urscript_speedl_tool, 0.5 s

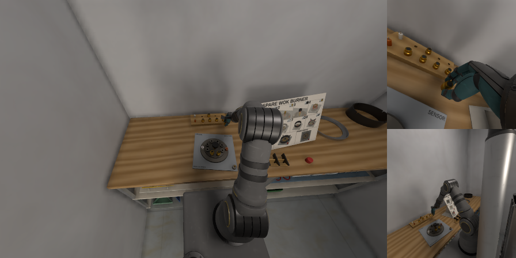R 209 607 565, -19 98 3, 20 1 98, 16, tips 13 23 104, 21 52 105, 5 51 105. Base. Camera 694, 0 76 65, 100 0 0

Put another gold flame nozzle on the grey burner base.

speedl(in_tool([0.042, -0.232, 0.010, 0.16, 0.00, -0.86]), a=5)
rq_move(253)
set_thumb([0.000, 0.000, 0.000])
set_index([0.000, 0.000, 0.000])
set_middle([0.000, 0.000, 0.000])
set_base([0.000, 0.000, 0.000])
